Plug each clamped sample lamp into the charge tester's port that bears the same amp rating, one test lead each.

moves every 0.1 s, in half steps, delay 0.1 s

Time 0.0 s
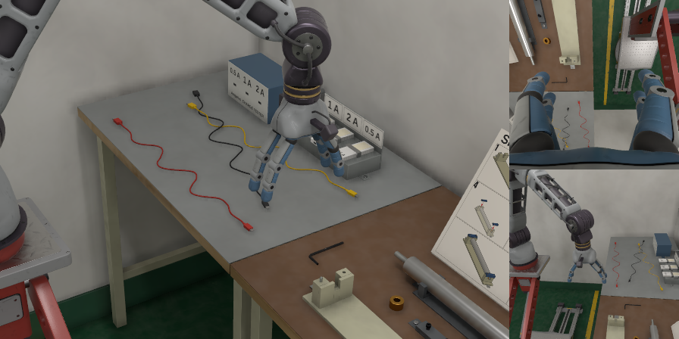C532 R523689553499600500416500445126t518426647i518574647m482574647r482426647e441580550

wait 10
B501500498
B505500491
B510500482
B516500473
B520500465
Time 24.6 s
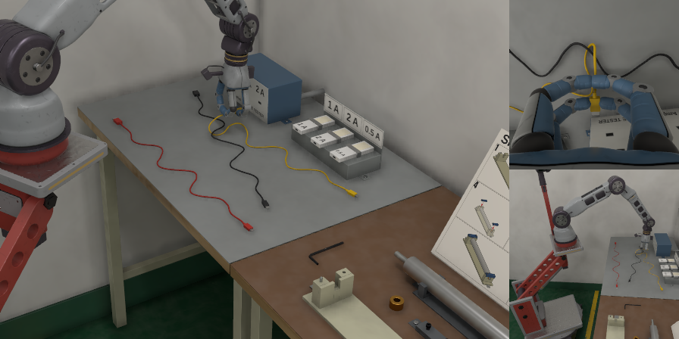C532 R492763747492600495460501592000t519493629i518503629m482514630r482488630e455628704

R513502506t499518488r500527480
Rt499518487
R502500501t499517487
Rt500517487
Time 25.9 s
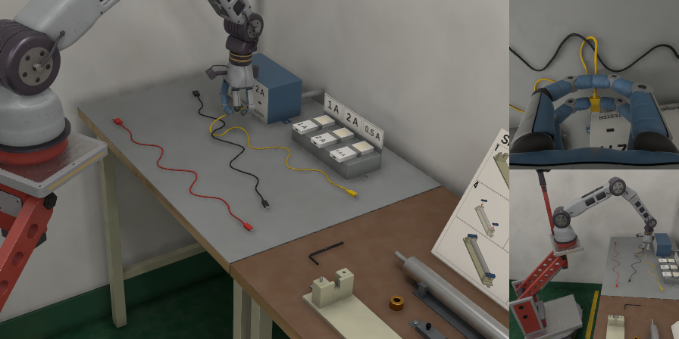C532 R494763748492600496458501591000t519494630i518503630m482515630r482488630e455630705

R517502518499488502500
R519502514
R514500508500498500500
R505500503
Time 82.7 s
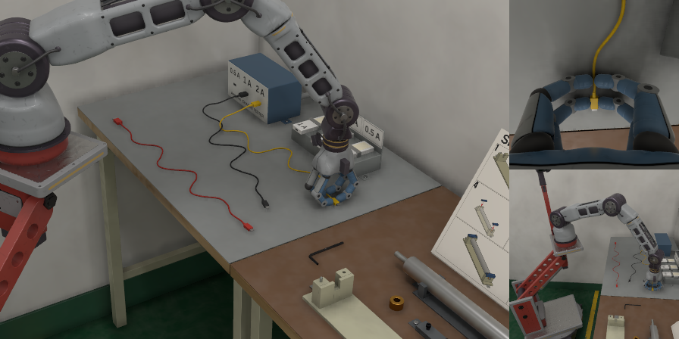C532 R551775665498600504587500549000t518492631i518508630m482513630r482487630e490642651

Rt500504500i500495500
Rt500505500i500494500
Rt500503497i500494496m500496498r500504498
Rt500511491i500483487m500484491r500516491
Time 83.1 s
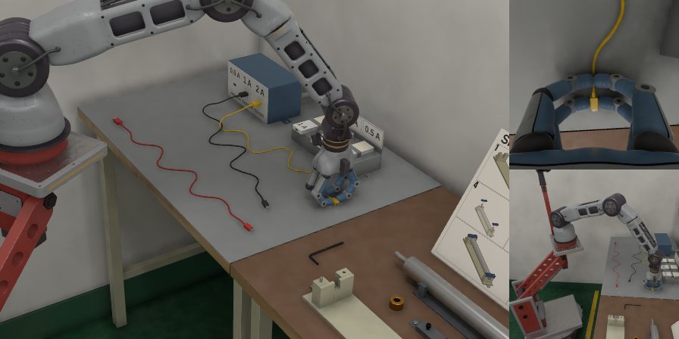C532 R551775665498600504587500549000t518493632i518506632m482513630r482486630e490642651

Rt500518485i500474477m500475482r500525482
Rt500520484i500472475m500474480r500527480
Ri500472476
R500496500m500474481
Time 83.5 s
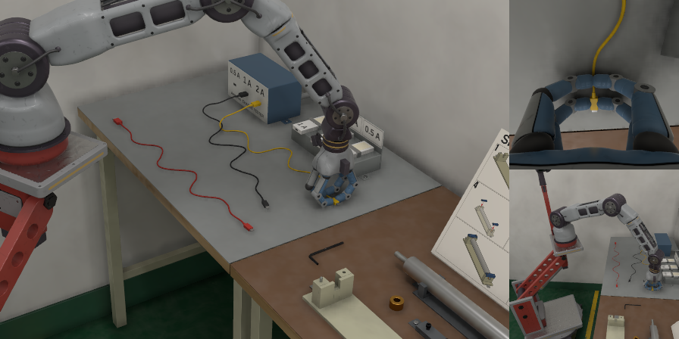C532 R551775665498600504587500549000t518493631i518506631m482511629r482488629e490642651

R499488502
R499478502
R500470500
R500468500
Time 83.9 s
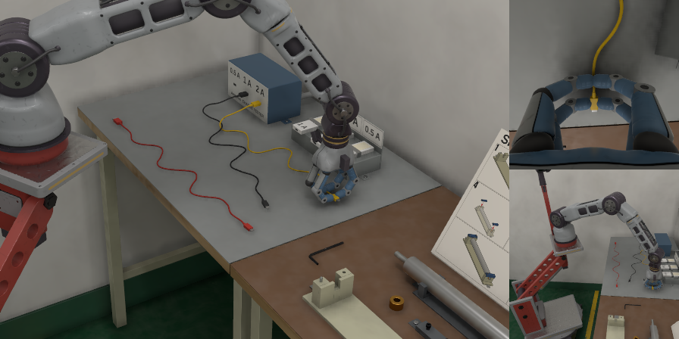C532 R551772665498600504587500549000t518494631i518506631m482511629r482488629e489640651

R500470500
R500484500
hold
R500500500
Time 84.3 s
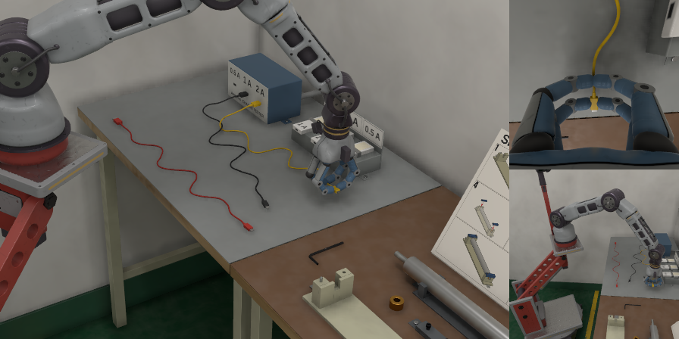C532 R551767665498600504587500549000t518494631i518505631m482511629r482488629e488635651

Rm500473480
R499498502500498500500
R494488510500488500500
R485478521500476500500
R476470532501460503500
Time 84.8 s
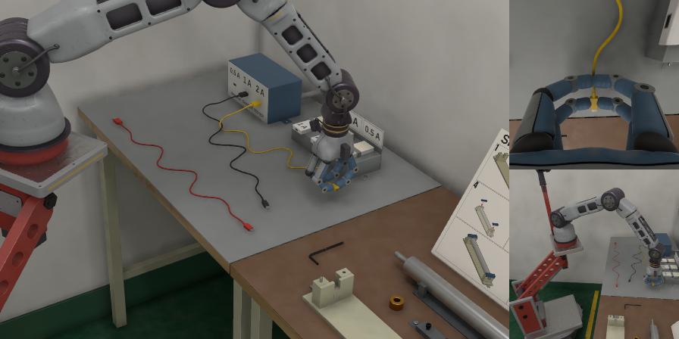C532 R550765667498600504584500554000t518494631i518505631m482511630r482488630e487634651

R471468539501448503500
R470470540501442503500i500472476
R472478541501442503500
R473484540502442504500
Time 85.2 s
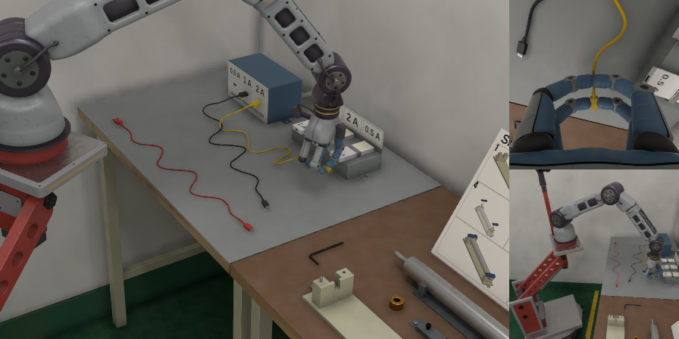C532 R544759675495600503557500582000t518494631i518505631m482511630r482488630e483628656

R470488540502442504500
R471490539501442503500
R472494541501442503500
R472500541501442503500
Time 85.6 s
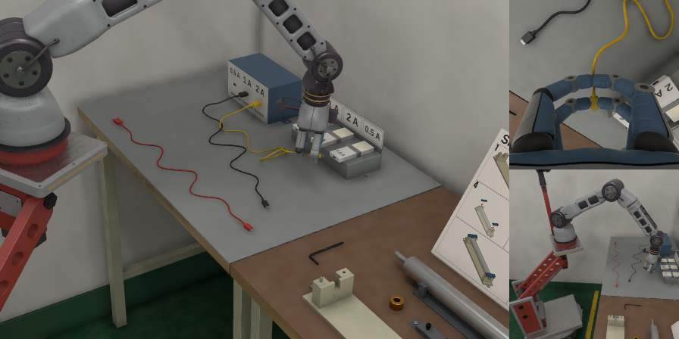C532 R537756684492600501516500599000t518494631i518505631m482511630r482488630e480625662

R469502542500442504500
R469504547498442503500
R471510548499444502500
R483522543499448502500
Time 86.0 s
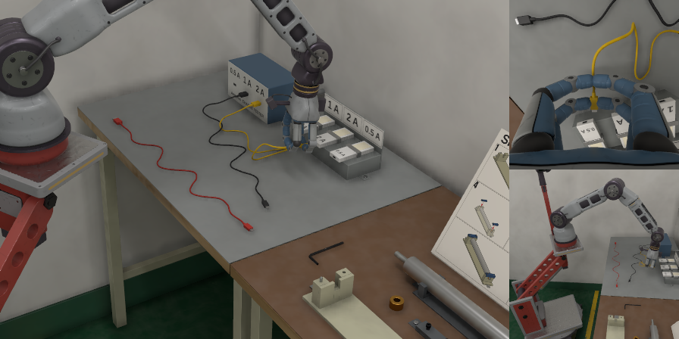C532 R531757693490599497471500596000t518494631i518505631m482511630r482488630e478625669

R498532534499456502500
R509528524499474502500
R515518514500490500500
R515508509
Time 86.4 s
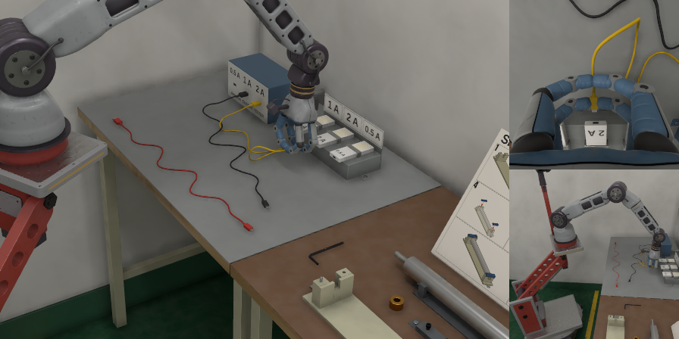C532 R531762700490599493447500585000t518494631i518505631m482511630r482488630e478631675

R510502506
hold
hold
hold
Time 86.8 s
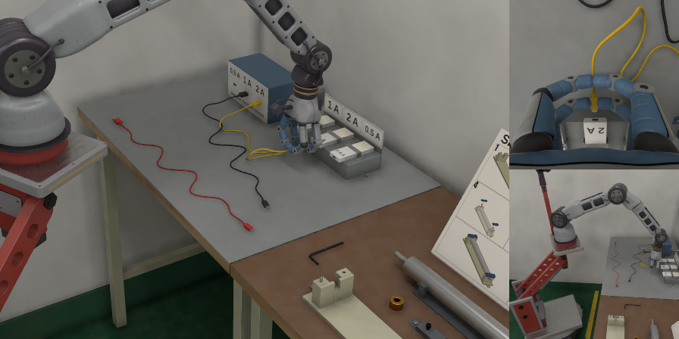C532 R532763701490599494447500585000t518494631i518505631m482511630r482488630e478633676

hold
hold
R509502505
R515502509
R514502511
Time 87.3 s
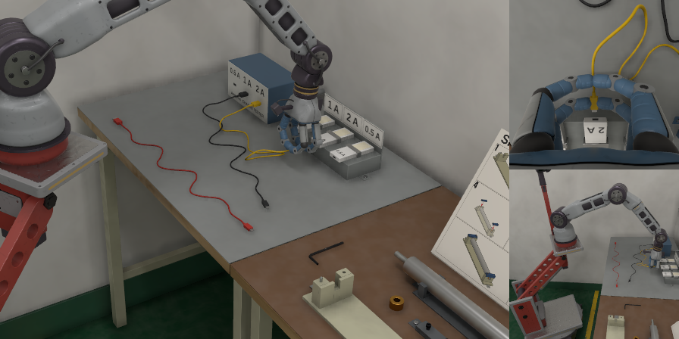C532 R533763701490599494447500585000t518494631i518505631m482511630r482488630e479634676

R509502508
R507500504
R502500501
hold
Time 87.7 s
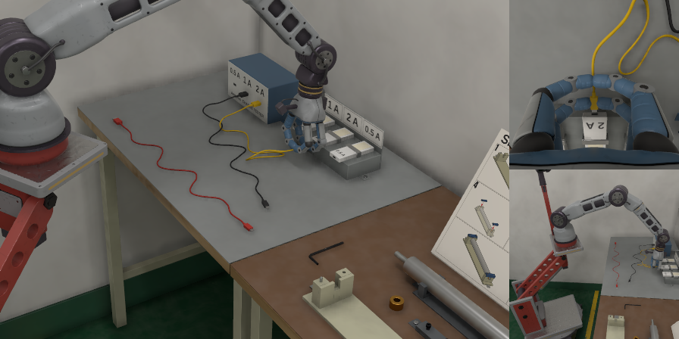C532 R536763703490599494447500585000t518494631i518505631m482511630r482488630e479636677

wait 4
R502498501
R503498502
R505500503
R507500504
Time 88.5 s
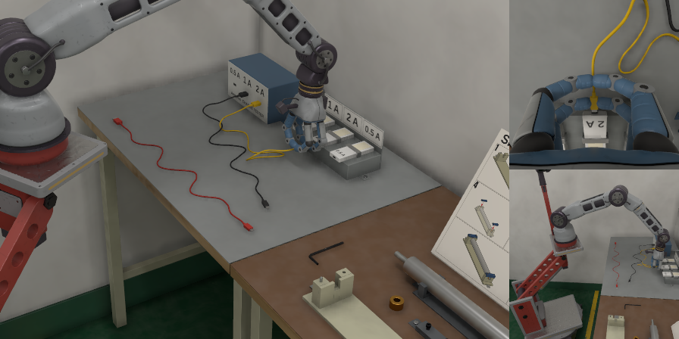C532 R536763703490599494447500585000t518494631i518505631m482511630r482488630e479636677

R509500505
R511500509
R514498511
R517498511
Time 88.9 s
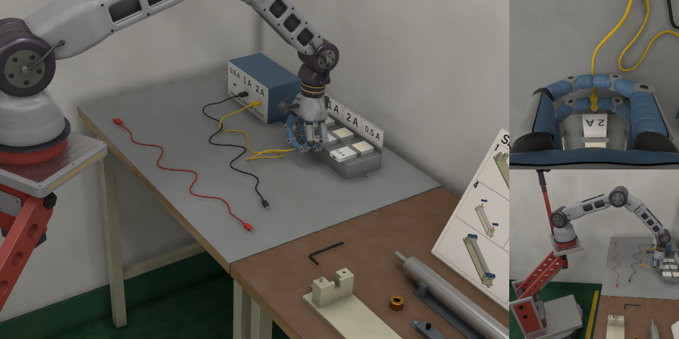C532 R537763704490599493447500585000t518494631i518505631m482511630r482488630e480638677

hold
hold
hold
hold
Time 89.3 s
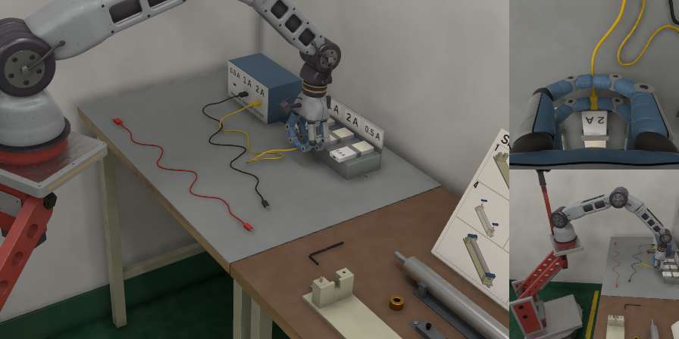C532 R538763705490599493447500585000t518494631i518505631m482511630r482488630e480639677

R503498502
R500498500
hold
hold
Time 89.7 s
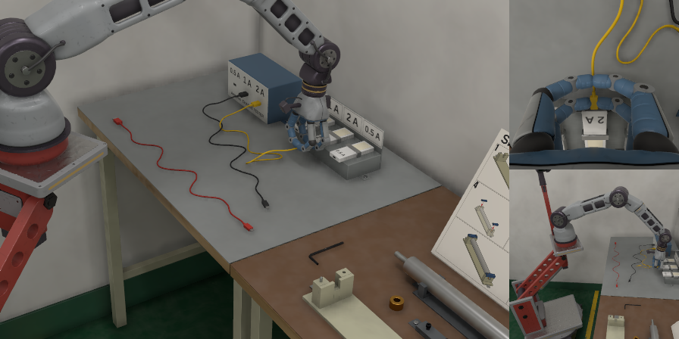C532 R538763705490599494447500585000t518494631i518505631m482511630r482488630e480638677

R500500500
hold
hold
hold
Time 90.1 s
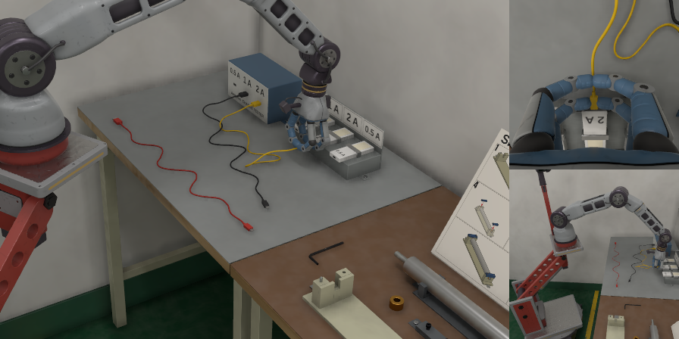C532 R538763705490599494447500585000t518494631i518505631m482511630r482488630e480638677

hold
hold
hold
hold
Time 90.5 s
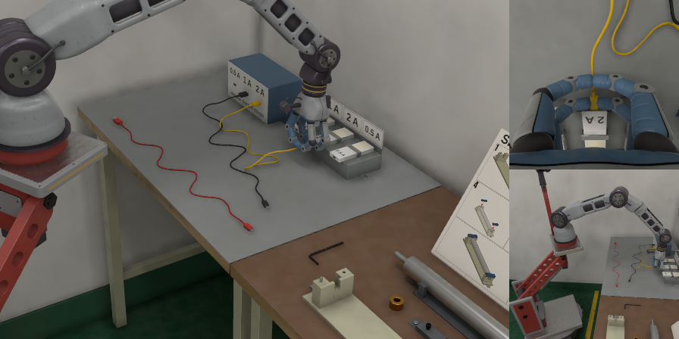C532 R538763705490599494447500585000t518494631i518505631m482511630r482488630e480638677

hold
R502500501t500515487i500477481m500478484r500523484
Rt500502495i500494493m500492494r500509494
Rt500488499i500512499m500507500r500494500
Rt500485500i500517500m500511501r500490501
Rt500484501i500519501m500513501r500488501
Rt500492501i500511502m500509501r500492501
